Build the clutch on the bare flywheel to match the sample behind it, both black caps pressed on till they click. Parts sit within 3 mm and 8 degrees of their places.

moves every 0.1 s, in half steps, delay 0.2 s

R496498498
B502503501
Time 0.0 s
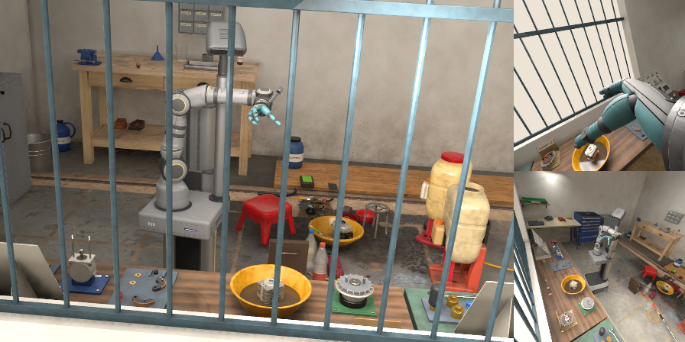C521 R517633714547534419420478444081t513490603i518589604m503590605e438634774

B506511503
B512521506
R503502494 B518531509
R503502494 B524540512
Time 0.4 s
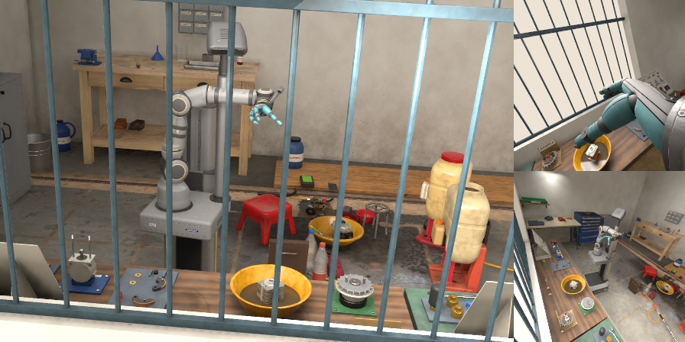C521 R521632712548534419420478444081t513490603i518589604m503590605e441634771

B528548515
B530553516
B532556516
B533557517
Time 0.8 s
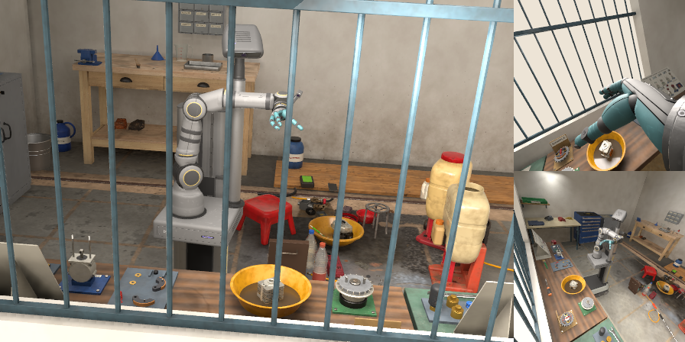C521 R538633701551534421423478441081t513490603i518589604m503590605e454634760

B532556517
B529552515
B526546513
B522538512
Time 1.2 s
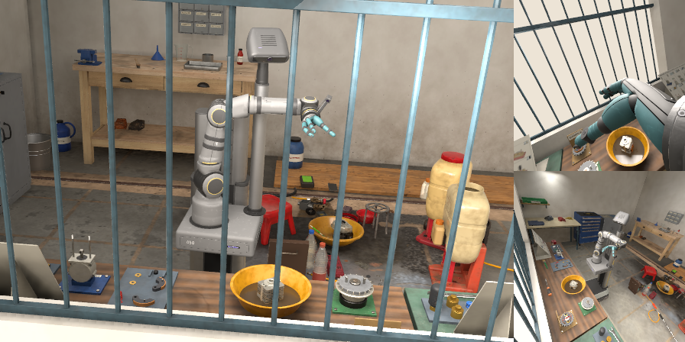C521 R567633686555534424426478437081t513490603i518589604m503590605e481634739

B517529509
B512519506
B506509502
hold
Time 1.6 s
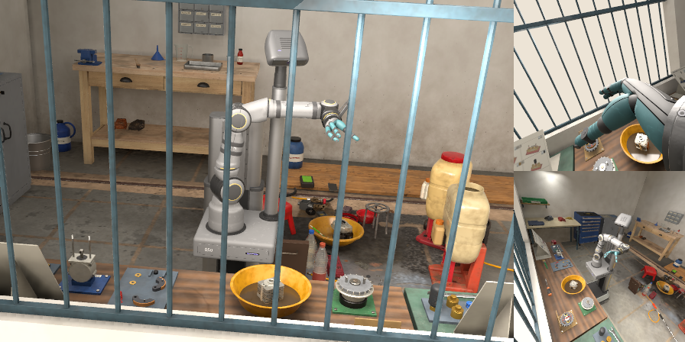C521 R581633680557534425428478435081t513490603i518589604m503590605e493634730

hold
hold
hold
hold
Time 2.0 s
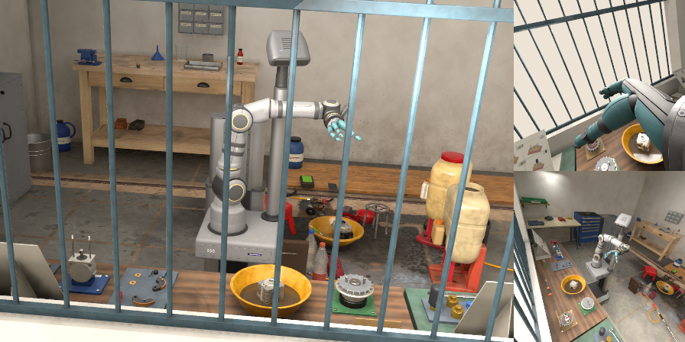C521 R581632680557534425428478435081t513490603i518589604m503590605e494634729

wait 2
R499496499
R502492496496496498500
R506484495490492498500
R512474492485488498500
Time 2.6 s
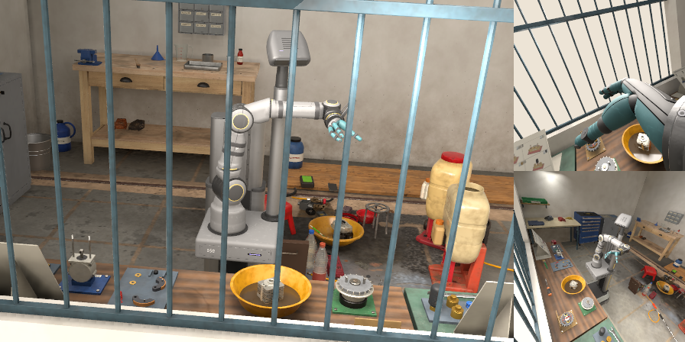C521 R581632680557534425428477434081t513490603i518589604m503590605e494634730

R519462494479484498500
R526452495472478499500
R533442500465474500500
R537436507459468503500
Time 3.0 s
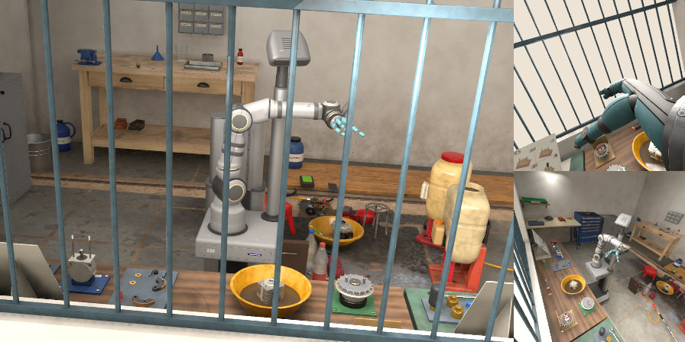C521 R585626679564524427434470431081t513490603i518589604m503590605e493634729

R540430517455464504500
R544428530447458508500
R548432546441454513500
R550440563437452520500
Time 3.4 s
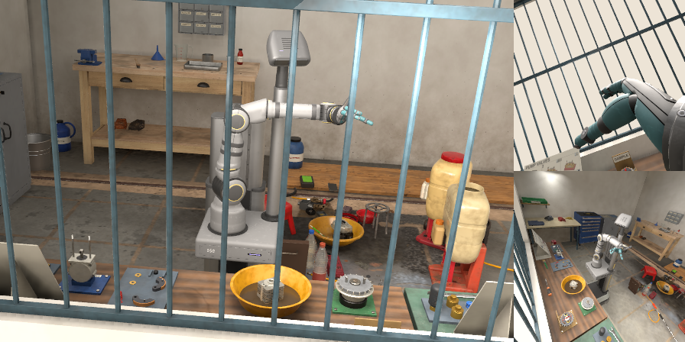C521 R593614682578508438450450430081t513490603i518589604m503590605e490634728

R552454580434450529500e472500499
R550472595429450536500
R546498605425450545500
R538530609423454555500
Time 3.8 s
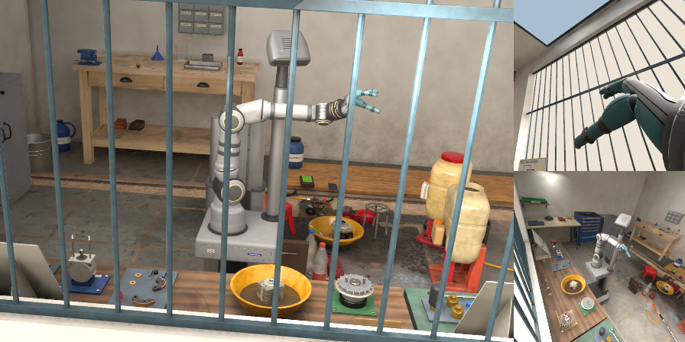C521 R602605694591501459475422442081t513490603i518589604m503590605e487634727

R530564600420460566500e465502503
R520602577419468575500e466502507
R507642534423480588500e470502514
R493680460441498598500e481502518
